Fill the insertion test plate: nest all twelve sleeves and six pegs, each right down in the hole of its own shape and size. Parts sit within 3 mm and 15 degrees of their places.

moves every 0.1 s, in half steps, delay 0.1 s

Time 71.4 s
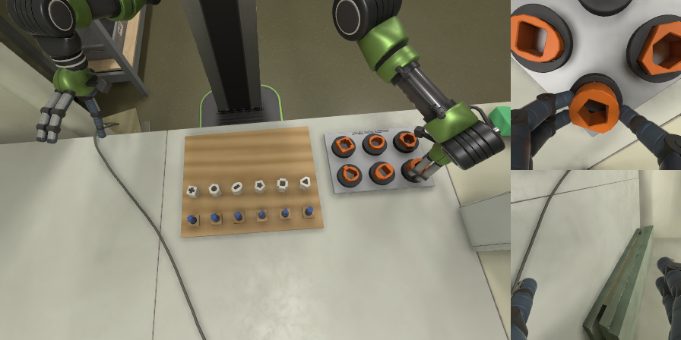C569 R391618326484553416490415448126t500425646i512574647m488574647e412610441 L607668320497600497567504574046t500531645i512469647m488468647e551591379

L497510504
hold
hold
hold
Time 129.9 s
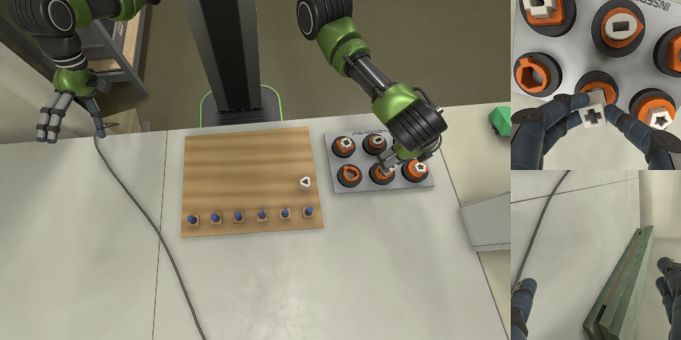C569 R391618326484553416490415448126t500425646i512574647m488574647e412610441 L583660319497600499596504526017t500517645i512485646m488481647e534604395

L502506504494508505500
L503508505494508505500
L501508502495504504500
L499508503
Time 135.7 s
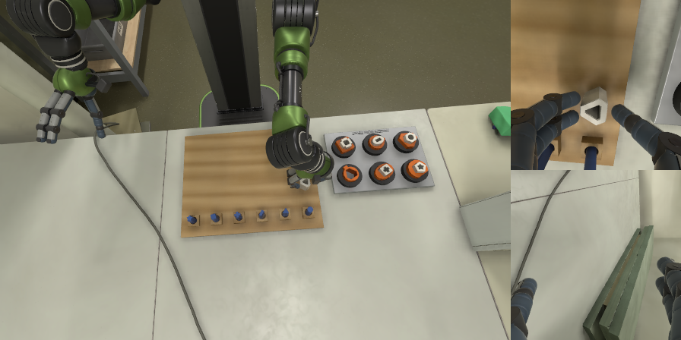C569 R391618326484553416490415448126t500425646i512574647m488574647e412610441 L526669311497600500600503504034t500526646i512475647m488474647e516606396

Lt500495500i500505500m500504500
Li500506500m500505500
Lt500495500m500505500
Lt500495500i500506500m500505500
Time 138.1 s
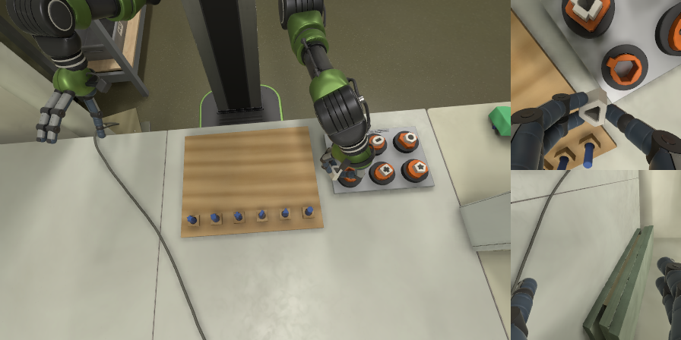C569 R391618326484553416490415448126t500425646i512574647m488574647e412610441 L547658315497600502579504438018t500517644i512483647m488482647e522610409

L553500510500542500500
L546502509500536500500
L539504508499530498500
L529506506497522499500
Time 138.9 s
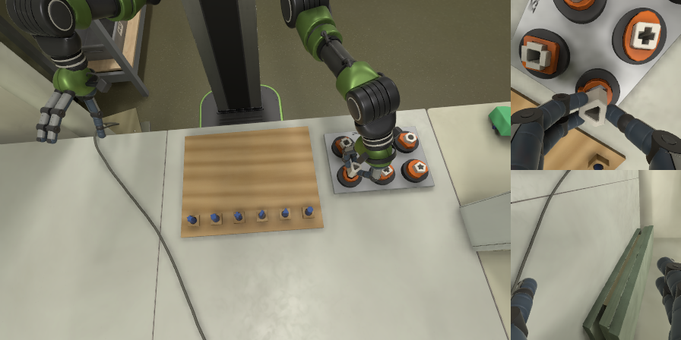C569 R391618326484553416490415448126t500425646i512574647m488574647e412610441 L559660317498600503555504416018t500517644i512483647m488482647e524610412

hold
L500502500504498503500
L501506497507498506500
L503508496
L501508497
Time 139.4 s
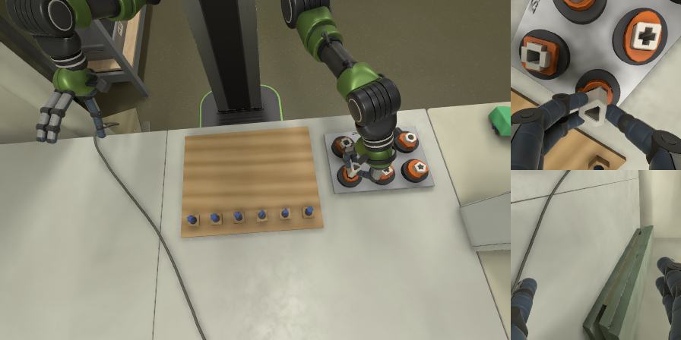C569 R391618326484553416490415448126t500425646i512574647m488574647e412610441 L559660317497600505555506417018t500517644i512483647m488482647e525610411

L500506500
L499506503t500490497i500510496
L499510503
L499514503
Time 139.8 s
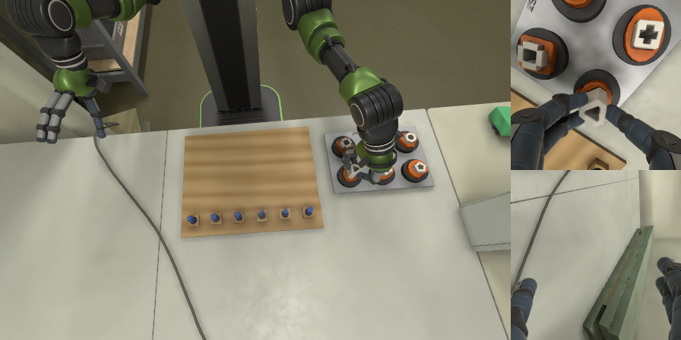C569 R391618326484553416490415448126t500425646i512574647m488574647e412610441 L560662316496600506555508417018t500517645i512483647m488482647e525610409

L500520500
L500522500
L501522502
L499516503
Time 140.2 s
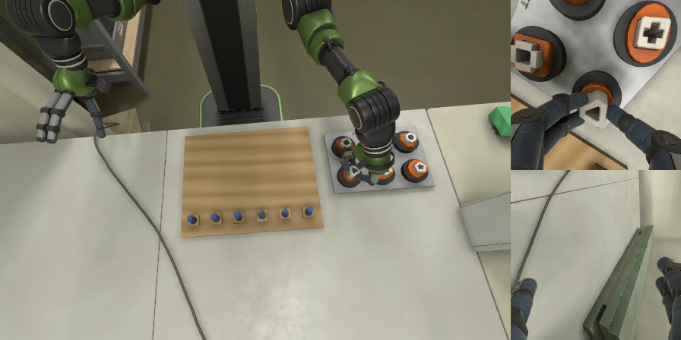C569 R391618326484553416490415448126t500425646i512574647m488574647e412610441 L560665316496600507555508417018t500518645i512484646m488482646e525610409

hold
L499504503
hold
hold
Lt500492497i500507497m500507497
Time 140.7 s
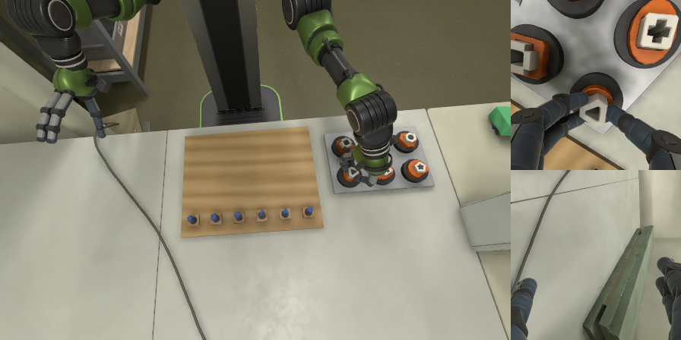C569 R391618326484553416490415448126t500425646i512574647m488574647e412610441 L560667316496600506555507417018t500518645i512484646m488482646e525610410

Lt500497499i500502499m500502499
Lt500501500i500499500m500499500
Lt500503500i500498500m500498500
Lt500504500i500497500m500497500
Lt500505500i500496500m500496500
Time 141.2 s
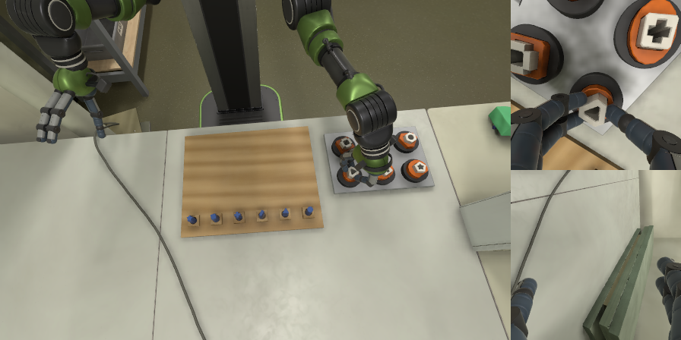C569 R391618326484553416490415448126t500425646i512574647m488574647e412610441 L560667316496600506555507417021t500519645i512482647m488480647e525610410

Lt500506500i500494500m500495500
Lt500505501
Lt500502501i500497500m500498500
hold
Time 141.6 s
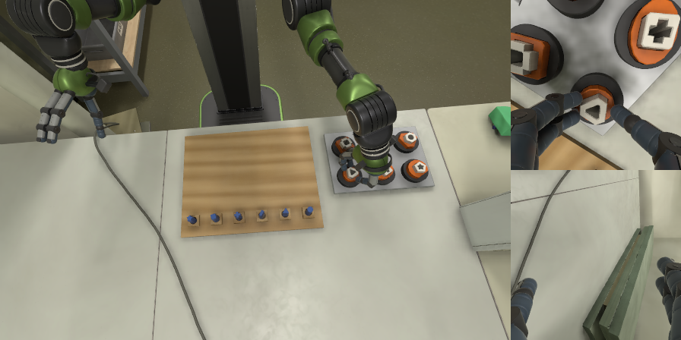C569 R391618326484553416490415448126t500425646i512574647m488574647e412610441 L560668316496600506555508417033t500525645i512476647m488475647e525610410

L500496500m500501500
L500484500
L493470499500502500500
L465460492500506500500
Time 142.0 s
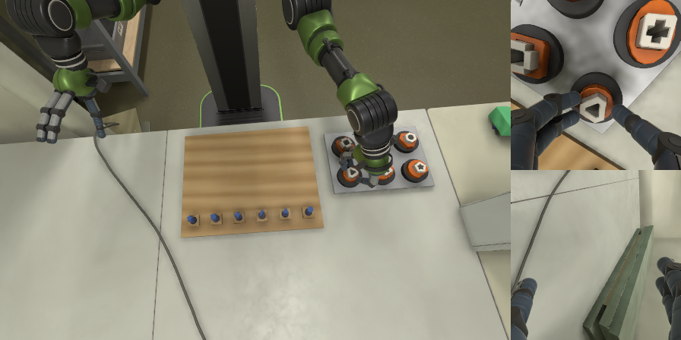C569 R391618326484553416490415448126t500425646i512574647m488574647e412610441 L560666316496600506555508417033t500526646i512475647m488475647e525610410

L431460484500512500500t500495500i500504500m500504500
L398470475500516500500i500505500m500505500
L377482469500518500500t500494500i500505500m500505500
L367492467500520500500t500495500i500505500m500505500
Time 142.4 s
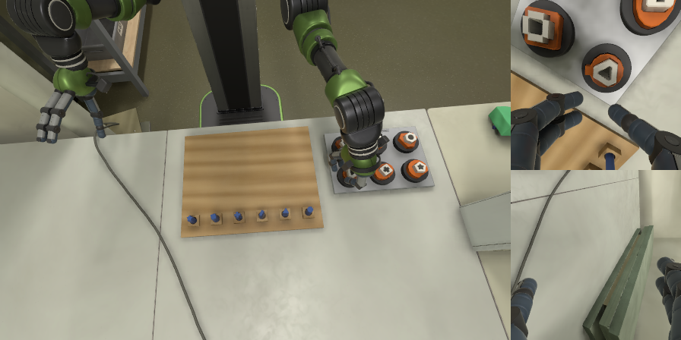C569 R391618326484553416490415448126t500425646i512574647m488574647e412610441 L548660313497600507549507413026t500521646i512479647m488479647e524610409

L365496466500520500500t500498499i500502499m500502499
L363498467498520501500t500494498i500505499m500505499
L365498466498520501500t500497500i500502500m500502500
L365498466499520503500t500494498i500504499m500504499
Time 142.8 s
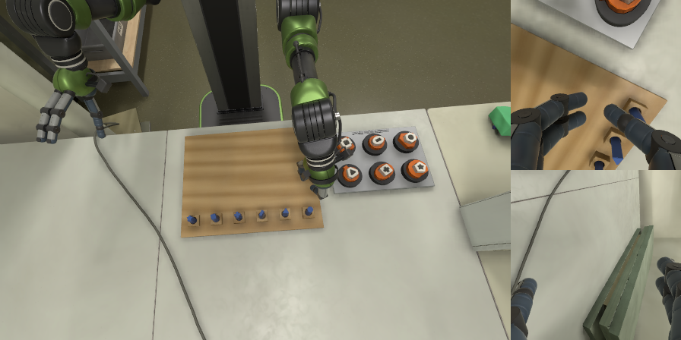C569 R391618326484553416490415448126t500425646i512574647m488574647e412610441 L525660307498600507539507408016t500516645i512483646m488483646e519609406

L365500466501520502500t500502501i500499501m500499501
L365498466500520500500i500500501m500499501
L365498466498520501500i500499501
L365498466498520501500
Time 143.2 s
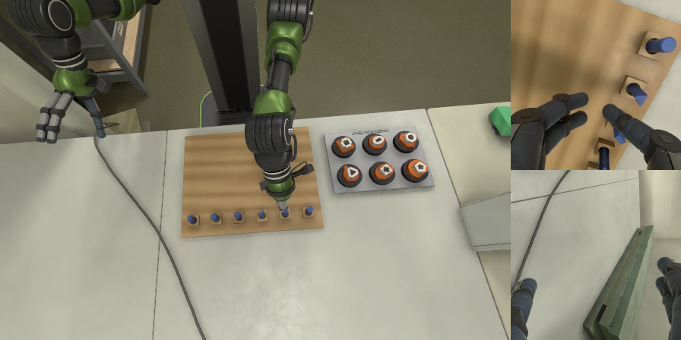C569 R391618326484553416490415448126t500425646i512574647m488574647e412610441 L501660300499600507527507404016t500516645i512483647m488484647e514607399

L365498466499518503500
L365498466499520503500
L365498466498520501500
L367498465498520501500
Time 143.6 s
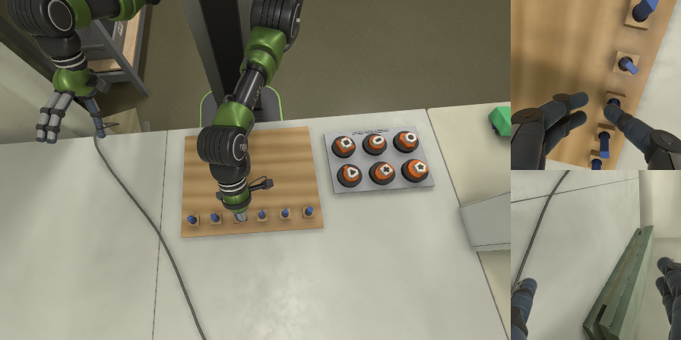C569 R390618326484553416490415448126t500425646i512574647m488574647e412610441 L478660294499600507516507401017t500517645i512484647m488483647e506603390

L367498467500518500500
L375496468501518502500
L383496471499518503500
L410498478498514501500
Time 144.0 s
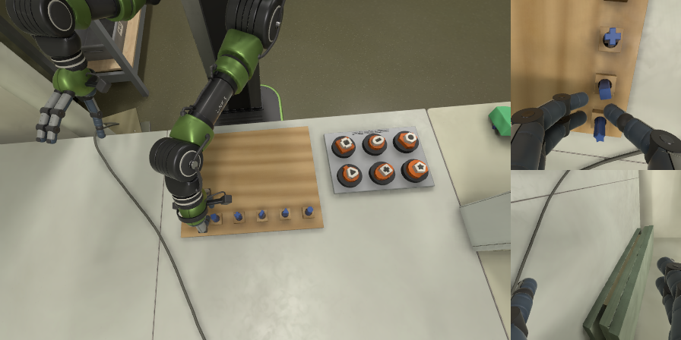C569 R390618326484553416490415448126t500425646i512574647m488574647e412610441 L455660288500600507505507400017t500517645i512484647m488483647e494594379

L436498486498510501500
L466498494
hold
hold
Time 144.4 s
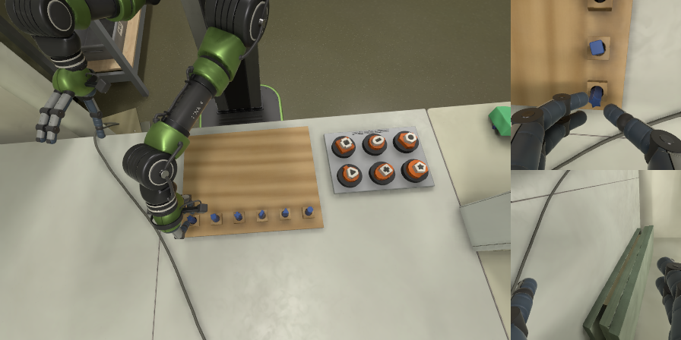C569 R390618326484553416490415448126t500425646i512574647m488574647e412610441 L444660285501600507499507400017t500517645i512484647m488483647e486586372

hold
hold
L503506501
L503514501498500501500
L504520503
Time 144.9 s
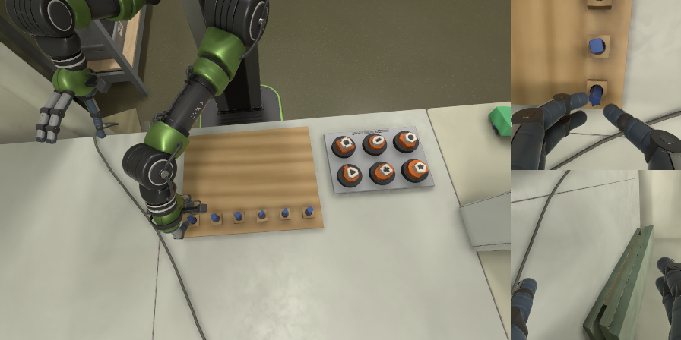C569 R390618326484553416490415448126t500425646i512574647m488574647e412610441 L444660285500600507499507400017t500517645i512484647m488483647e486585372

L504522503
L504522503
L503520501
hold
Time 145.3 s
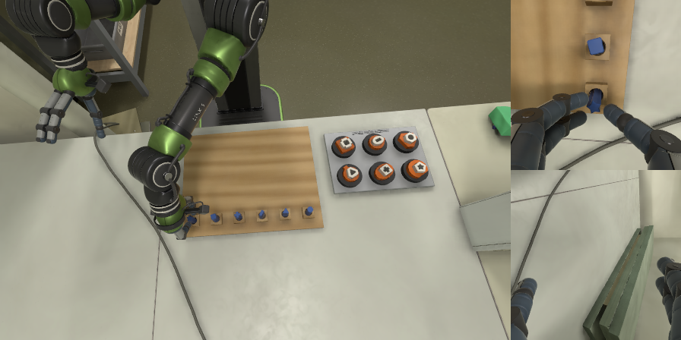C569 R390618326484553416490415448126t500425646i512574647m488574647e412610441 L445664285500600506499506400017t500517645i512484647m488483647e486585372

L501506502
hold
Lt500496500i500505500m500505500
Lt500495500i500506500m500506500
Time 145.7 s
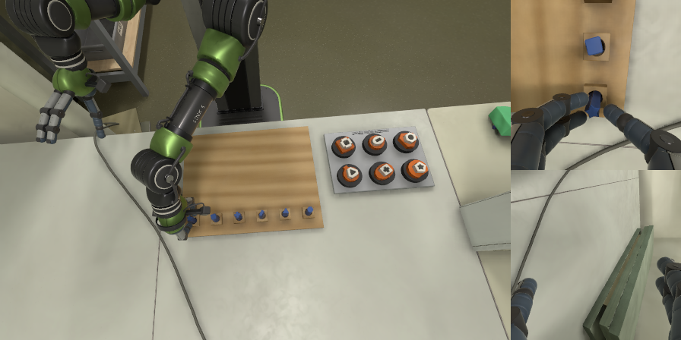C569 R390618326484553416490415448126t500425646i512574647m488574647e412610441 L445666285500600506499506400017t500517645i512484647m488483647e485584371

Lt500495500m500506500
Lt500495500i500506500m500506500
Lt500495500i500506500m500506500
Lt500499499i500502499m500502499
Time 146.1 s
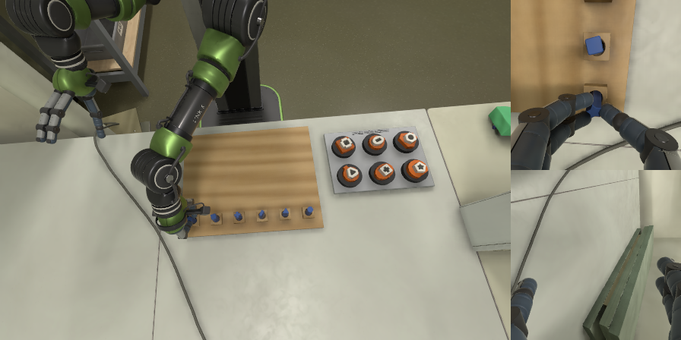C569 R390618326484553416490415448126t500425646i512574647m488574647e412610441 L444666285500600506499506400006t500512646i512489647m488489647e485584371

Lt500496498i500503498m500504498
Lt500492496i500505497m500506497
L503496501t500491496i500506497m500507497
L503484501
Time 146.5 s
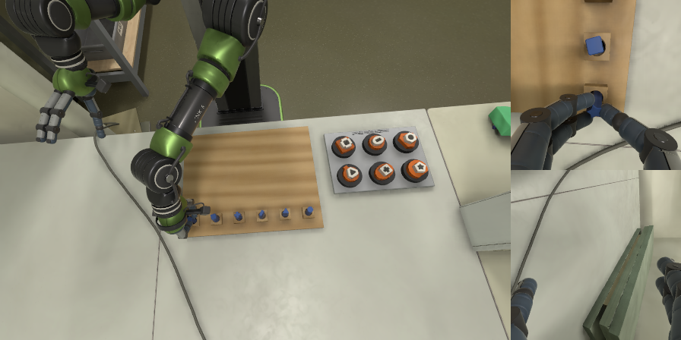C569 R390618326484553416490415448126t500425646i512574647m488574647e412610441 L445666285500600506499506400005t500512645i512490647m488490647e485584371

L504468503i500507498m500507497
L511442504498494501500t500492497
L523424507500488500500i500507497
L557424513500482500500
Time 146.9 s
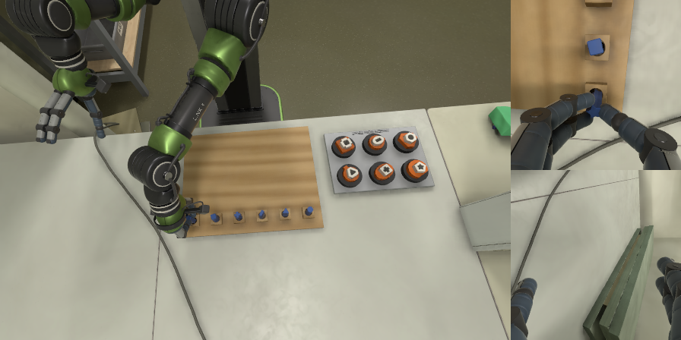C569 R390618326484553416490415448126t500425646i512574647m488574647e412610441 L445662285500600506500506400004t500511645i512490647m488490647e487586373

L589436520500476500500
L618460526500474500500
L631478529500472500500
L636494531500472500500
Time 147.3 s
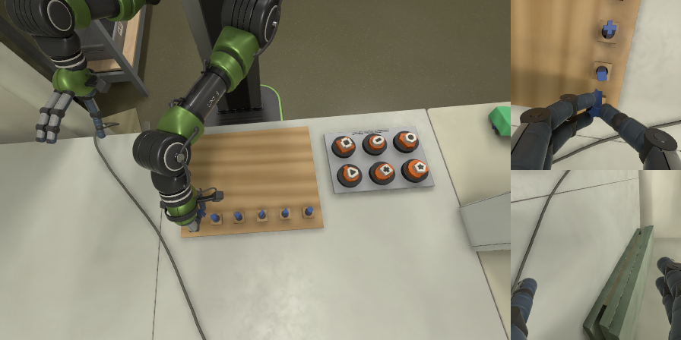C569 R390618326484553416490415448126t500425646i512574647m488574647e412610441 L457651287499600505512505401004t500511645i512491646m488490647e494594380

L638498530502472499500
L635500529502472499500
L635498529499472498500
L635500529499472498500
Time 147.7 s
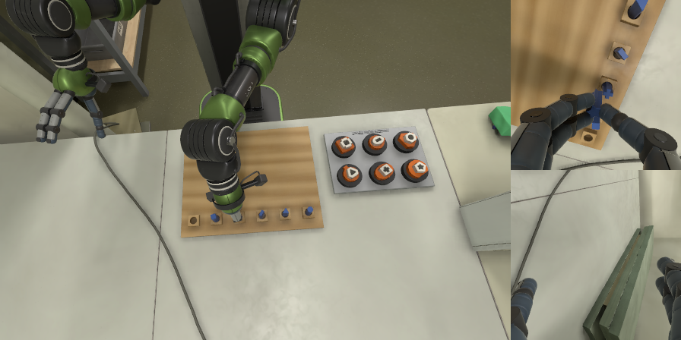C569 R390618326484553416490415448126t500425646i512574647m488574647e412610441 L480650292498600505528505404004t500511645i512491646m488490647e505601388

L635500529499472498500
L635500529502472499500
L635498529502472499500
L635498529500472500500
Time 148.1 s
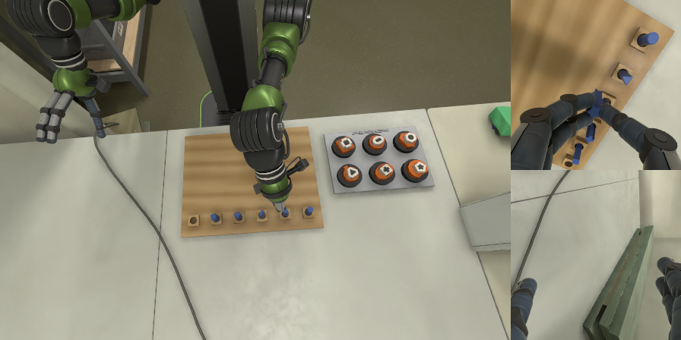C569 R390618326484553416490415448126t500425646i512574647m488574647e412610441 L504650297497600504544505410004t500511645i512491646m488490647e513605395

L633498530499472498500
L634500532499472498500
L633498530501472497500
L635500529502472499500
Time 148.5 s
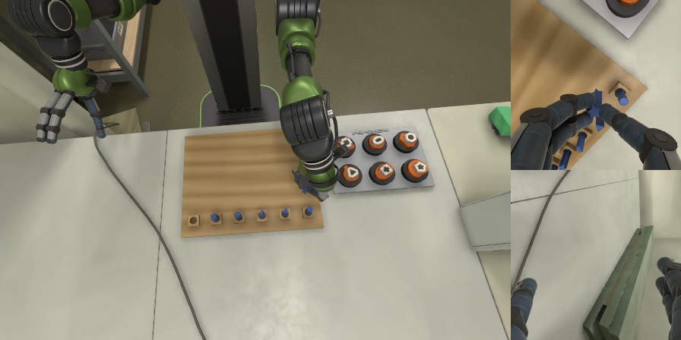C569 R391618326484553416490415448126t500425646i512574647m488574647e412610441 L527650302496600503558505419004t500511645i512491646m488490647e519607400

L634498527500472500500
L635498529500472500500
L633498530499472498500
L633498530501472497500
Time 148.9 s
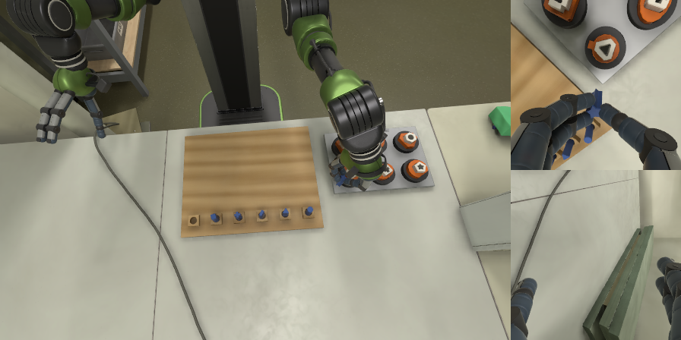C569 R391618326484553416490415448126t500425646i512574647m488574647e412610441 L550650307495600503571506430004t500511645i512491646m488490647e524608401

L633498530501472497500
L633498530500472500500
L633500530500472500500
L633498528500472500500
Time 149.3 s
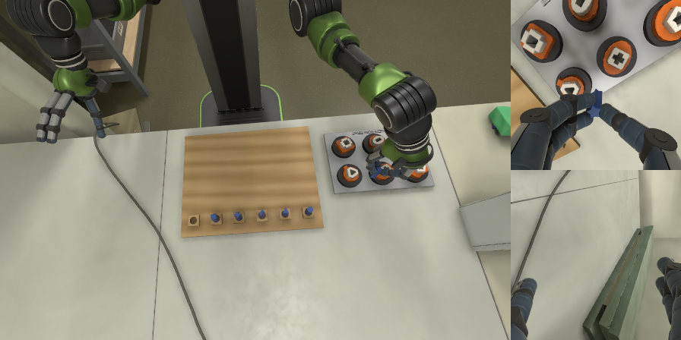C569 R391618326484553416490415448126t500425646i512574647m488574647e412610441 L573650312495600503582506443004t500511645i512491646m488490647e530607400

L633500528502472499500
L625502527502474499500
L614508526501476497500
L583516521499482498500
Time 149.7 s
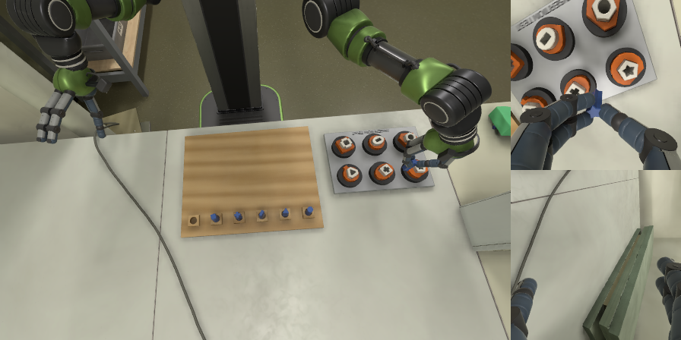C569 R391618326484553416490415448126t500425646i512574647m488574647e412610441 L596650317494600503590507457004t500511645i512491646m488490647e539604396

L551520514499488498500
L521516508
L508506503
hold
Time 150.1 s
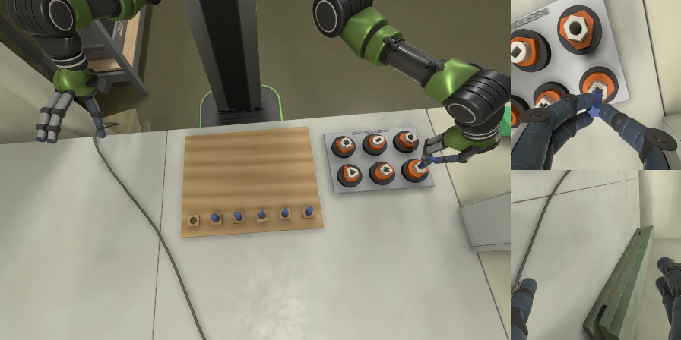C569 R391618326484553416490415448126t500425646i512574647m488574647e412610441 L607653319494600502593507465004t500511645i512491646m488490647e544602395

hold
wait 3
L496496502
hold
hold
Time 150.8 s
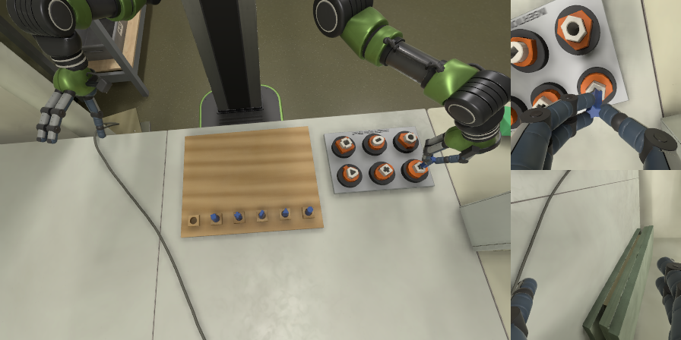C569 R391618326484553416490415448126t500425646i512574647m488574647e412610441 L608654319494600502594506465004t500511645i512491646m488490647e544602395

L498498501
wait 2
L498502501498498501500
L498506501499496503500
L498508501499496503500
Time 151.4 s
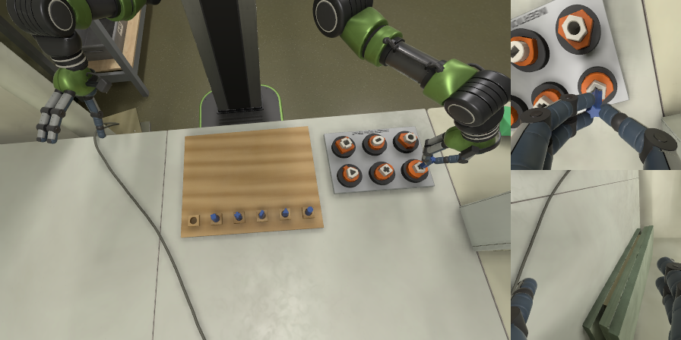C569 R391618326484553416490415448126t500425646i512574647m488574647e412610441 L607654319494600502594506465004t500511645i512491646m488490647e544602395

L498506501
L498504501
L499506503
L499510503
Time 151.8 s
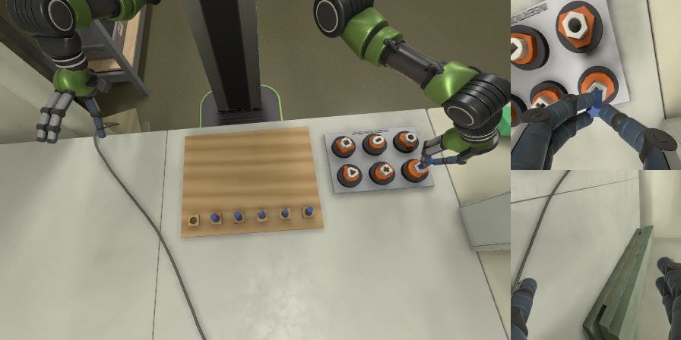C569 R391618326484553416490415448126t500425646i512574647m488574647e412610441 L607655319493600501594507467004t500511645i512491646m488490647e544602394

L499512503
L498516501
L498520501
L498522501
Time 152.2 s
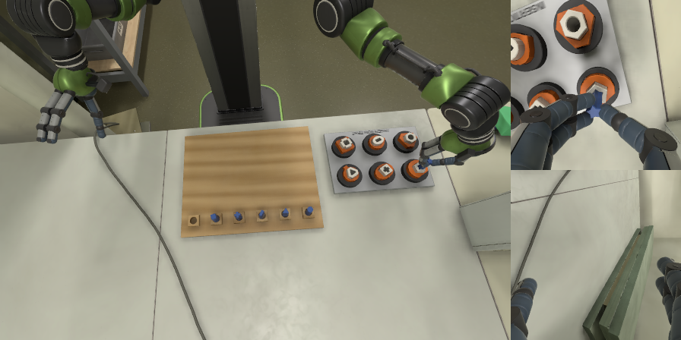C569 R391618326484553416490415448126t500425646i512574647m488574647e412610441 L607657319493600501594507467004t500511645i512491646m488490647e544602394

L499522503
L499522503
L499520503
L498518501
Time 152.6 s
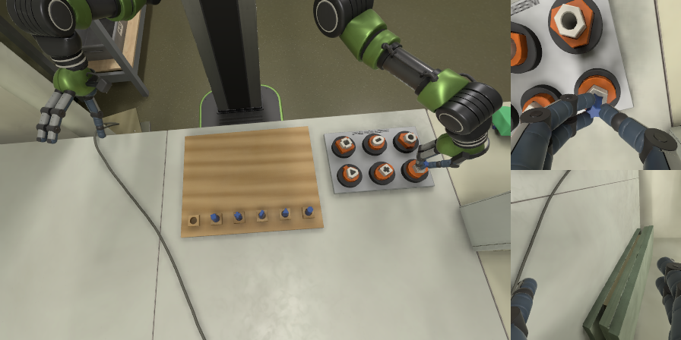C569 R391618326484553416490415448126t500425646i512574647m488574647e412610441 L607661319493600501594507467004t500511645i512491646m488490647e544602394

L498514501
hold
hold
hold
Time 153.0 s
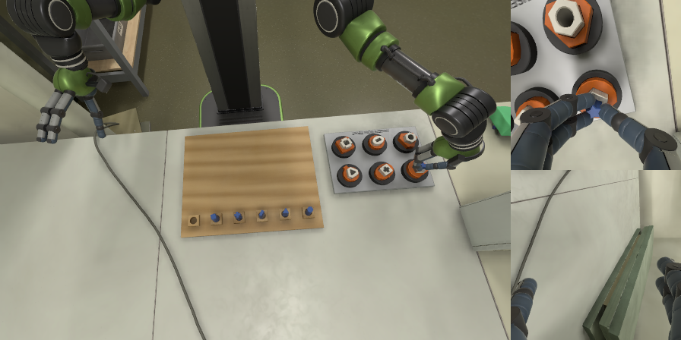C569 R391618326484553416490415448126t500425646i512574647m488574647e412610441 L607664319493600501594507467003t500511645i512490646m488490647e544602394

Lt500496499i500503499m500504499
Lt500499500i500501500m500501500
Lt500502500i500499500m500498500
Lt500503500i500497500m500497500
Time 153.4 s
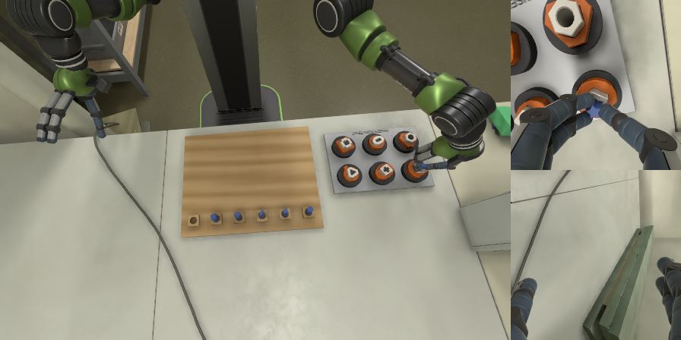C569 R391618326484553416490415448126t500425646i512574647m488574647e412610441 L607664319493600501594507467005t500511645i512490647m488490647e544602394

Lt500504500i500496500m500496500
Lt500504500i500496500m500496500
Lt500502500i500496500m500496500
Lm500496500
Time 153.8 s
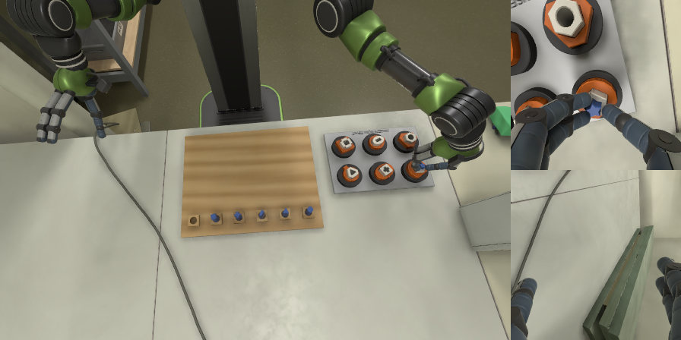C569 R391618326484553416490415448126t500425646i512574647m488574647e412610441 L607665319493600501594507467013t500516645i512486647m488486647e544602394

hold
Lm500499500
L500490500t500501500
L500478500
L483468497
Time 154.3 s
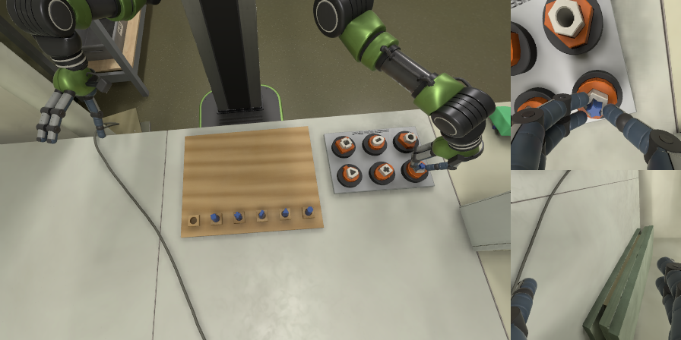C569 R391618326484553416490415448126t500425646i512574647m488574647e412610441 L607664319493600501594507467016t500516645i512484647m488484647e544602394

L452466492500502500500
L417474484500504500500t500502500i500498500m500499500
L391482476500508500500
L379492473500508500500
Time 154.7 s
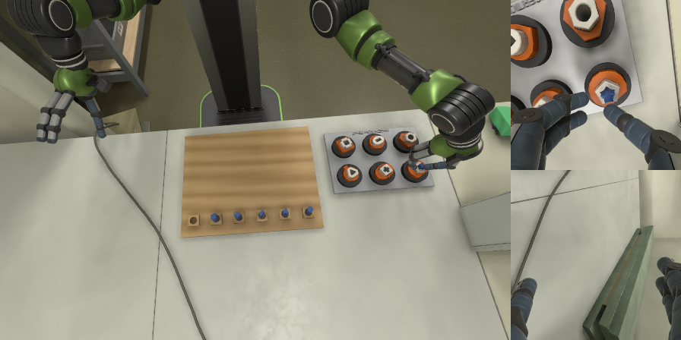C569 R391618326484553416490415448126t500425646i512574647m488574647e412610441 L601660317493600501594507466017t500518645i512484647m488484647e541603395

L374494471500508500500
L372498472500508500500
L372498472500508500500
L372500472500508500500
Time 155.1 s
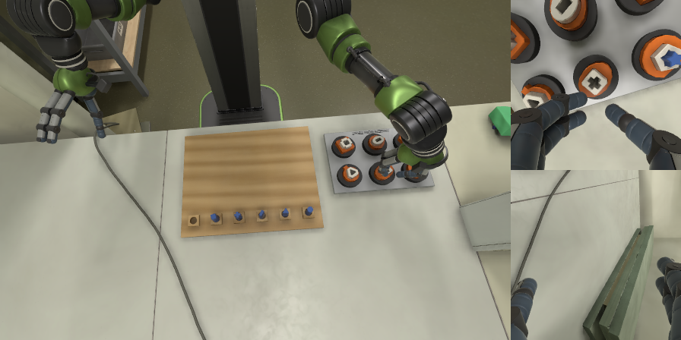C569 R391618326484553416490415448126t500425646i512574647m488574647e412610441 L580658312494600502592506462020t500519645i512482647m488483647e533605397

L374498471500506500500
L372498472500508500500
L372498472500508500500
L371500470501508502500
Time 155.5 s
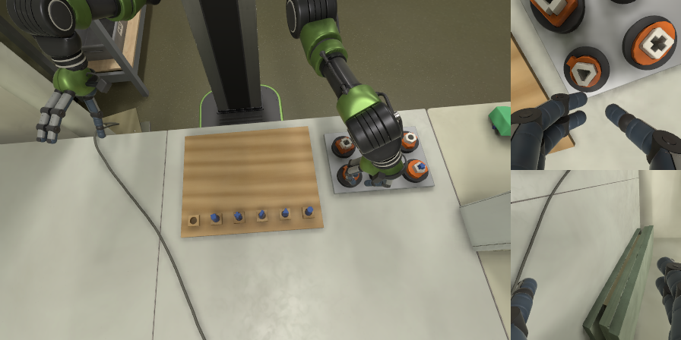C569 R391618326484553416490415448126t500425646i512574647m488574647e412610441 L558659307495600502590506458020t500519645i512482647m488483647e526606398

L373500469501508502500
L374498471501508502500
L374498471500508500500
L374498471500506500500
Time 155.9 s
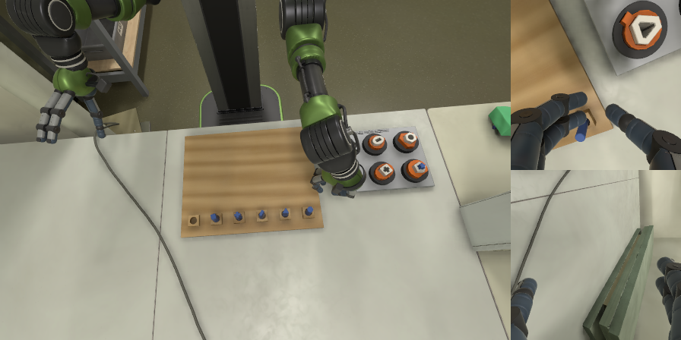C569 R391618326484553416490415448126t500425646i512574647m488574647e412610441 L536659301495600503588506453020t500519645i512482647m488483647e520605394

L372500472500508500500
L372498472498508501500
L372498472500508500500
L374498471500508500500
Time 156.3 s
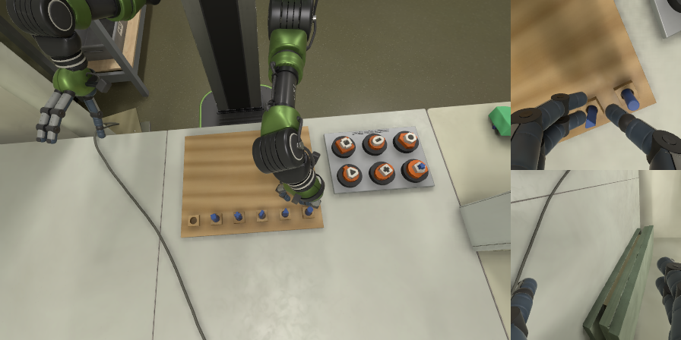C569 R390618326484553416490415448126t500425646i512574647m488574647e412610441 L514659296495600503586505449020t500519645i512482647m488483647e513603389

L374498471500508500500
L379498473
L386500474499506503500
L407502480499506503500
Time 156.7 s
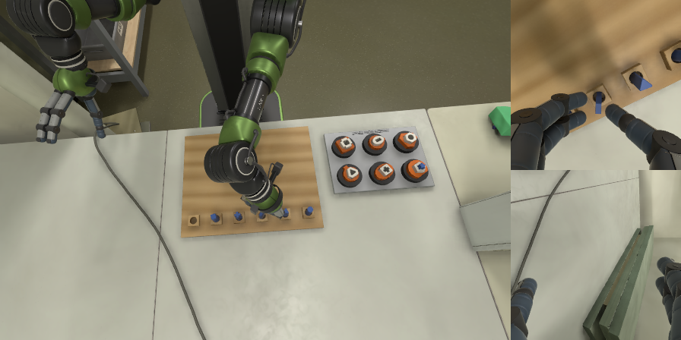C569 R390618326484553416490415448126t500425646i512574647m488574647e412610441 L492659290496600503584505446020t500519645i512482647m488483647e504598381

L431506486
L459506493
L481504498
L493500499500502500500
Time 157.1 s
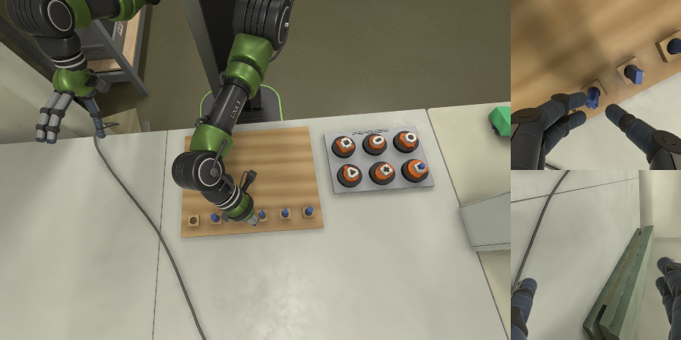C569 R390618326484553416490415448126t500425646i512574647m488574647e412610441 L479660287495600503582506444020t500519645i512482647m488483647e498592375

hold
L501498502
hold
hold
hold
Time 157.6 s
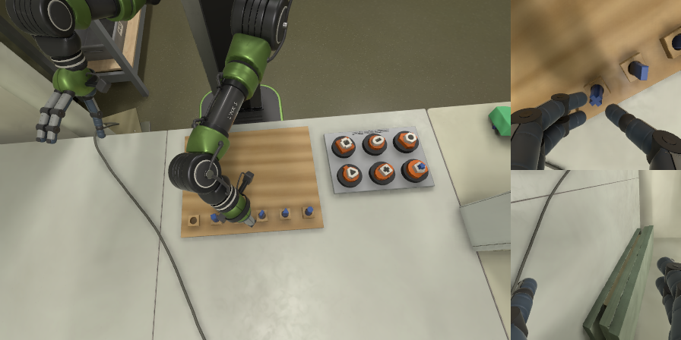C569 R390618326484553416490415448126t500425646i512574647m488574647e412610441 L478660287496600503582506443020t500519645i512482647m488483647e497592375

L504498503
L504498505
hold
hold
hold
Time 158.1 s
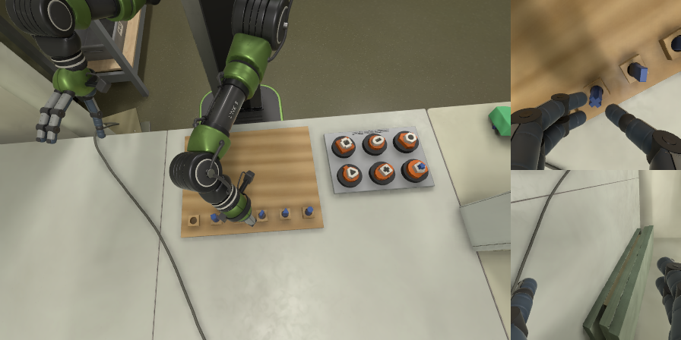C569 R390618326484553416490415448126t500425646i512574647m488574647e412610441 L478660287495600503582506443020t500519645i512482647m488483647e498592375

L503506501
L502514499
L502522499
L501524502
L502524504
